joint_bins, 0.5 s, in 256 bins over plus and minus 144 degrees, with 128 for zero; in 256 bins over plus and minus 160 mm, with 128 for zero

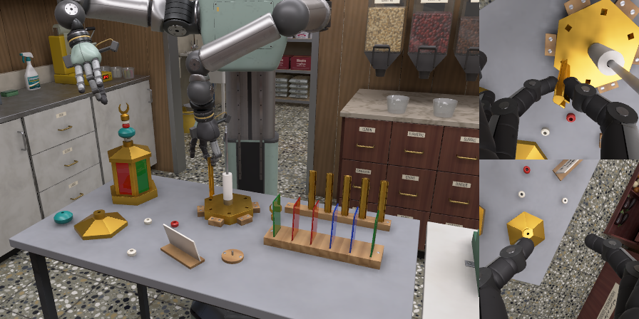R joints 127 76 -116 109 -71 20 111, 521 -360 1243, 26 35 -90, 91 22 35, 53, tips 0 -36 145, 23 103 129, 0 35 147, -23 103 129. L joints 94 -9 -115 90 -66 14 51, 377 -90 1008, -18 6 -98, 73 68 -9, 2, tips 0 12 144, 23 -78 145, 0 -8 146, -23 -78 145. Torso joints 912. Base. Camera 1613 140 1489, -93 -10 -36, -10 99 -2

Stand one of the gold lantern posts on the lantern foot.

128 128 128 128 128 128 128 108 128 128 128 128 128 128 128 128 128 128 128 128 128 128 128 129 128 127 128 0 128 128 128 128 128 128 128 128 128 128 128 128 128 128 128 128
